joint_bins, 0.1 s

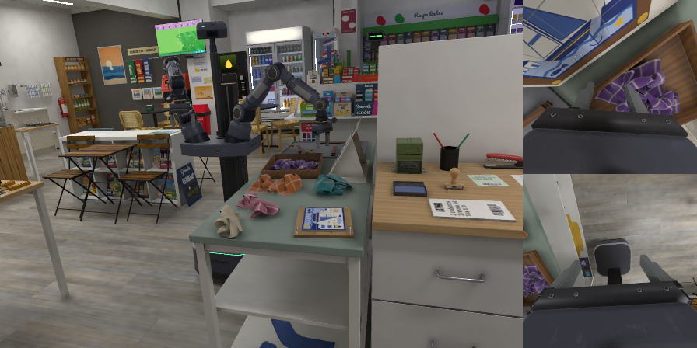R joints -46 35 -18 83 -7 74 33, 446 5 305, 0 0 -100, 0 -100 0, 110. L joints 63 28 -20 79 7 54 -31, 167 691 132, 0 0 -100, 78 -62 0, 57. Torso joints 558. Base. Camera 2127 1012 576, -90 -32 -28, -31 95 -8

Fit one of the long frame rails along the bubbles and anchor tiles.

128 128 128 128 128 128 128 255 128 128 127 128 129 128 130 132 128 128 128 128
